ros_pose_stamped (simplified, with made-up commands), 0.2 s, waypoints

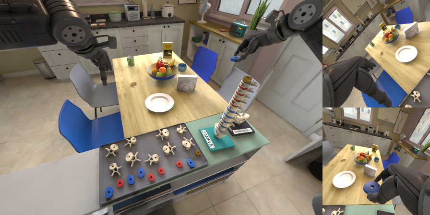R 592 -383 454, 9 43 -90, 98 -22 -1, 19, tips 13 17 104, 12 58 105, 6 38 53, -8 36 47, -18 35 43. L 556 119 435, 0 0 -100, -100 0 0, 81, tips 13 10 103, 18 -89 104, 3 -90 105, -11 -90 102, -24 -88 86. Base. Head -8 44. Camera 136 -12 663, 71 -10 -70, -14 -99 0
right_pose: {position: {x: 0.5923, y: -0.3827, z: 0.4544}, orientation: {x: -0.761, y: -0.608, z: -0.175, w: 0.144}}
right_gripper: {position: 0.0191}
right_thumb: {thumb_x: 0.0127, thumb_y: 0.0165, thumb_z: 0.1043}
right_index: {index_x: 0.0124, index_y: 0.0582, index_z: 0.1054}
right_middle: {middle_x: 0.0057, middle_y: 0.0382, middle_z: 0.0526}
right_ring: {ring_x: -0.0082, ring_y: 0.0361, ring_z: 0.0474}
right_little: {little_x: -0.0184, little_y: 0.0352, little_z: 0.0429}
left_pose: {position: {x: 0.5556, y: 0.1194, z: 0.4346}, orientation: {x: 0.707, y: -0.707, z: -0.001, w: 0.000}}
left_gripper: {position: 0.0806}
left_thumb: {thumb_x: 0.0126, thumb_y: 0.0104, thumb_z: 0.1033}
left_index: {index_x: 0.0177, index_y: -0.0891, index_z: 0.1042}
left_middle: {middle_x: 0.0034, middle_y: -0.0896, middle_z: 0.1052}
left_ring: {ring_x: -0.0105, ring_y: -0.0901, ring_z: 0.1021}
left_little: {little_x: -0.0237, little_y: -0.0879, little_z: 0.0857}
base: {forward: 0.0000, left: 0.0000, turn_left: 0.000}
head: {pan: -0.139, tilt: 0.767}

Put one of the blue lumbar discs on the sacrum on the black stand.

right_pose: {position: {x: 0.5868, y: -0.4730, z: 0.4623}, orientation: {x: -0.797, y: -0.561, z: -0.181, w: 0.131}}
right_gripper: {position: 0.0045}
right_thumb: {thumb_x: 0.0126, thumb_y: 0.0264, thumb_z: 0.1024}
right_index: {index_x: 0.0137, index_y: 0.0485, index_z: 0.1031}
right_middle: {middle_x: 0.0058, middle_y: 0.0382, middle_z: 0.0525}
right_ring: {ring_x: -0.0082, ring_y: 0.0355, ring_z: 0.0482}
right_little: {little_x: -0.0180, little_y: 0.0342, little_z: 0.0435}
left_pose: {position: {x: 0.5555, y: 0.1192, z: 0.4346}, orientation: {x: 0.707, y: -0.707, z: 0.000, w: 0.000}}
base: {forward: 0.0003, left: 0.0008, turn_left: -0.001}
head: {pan: -0.141, tilt: 0.767}
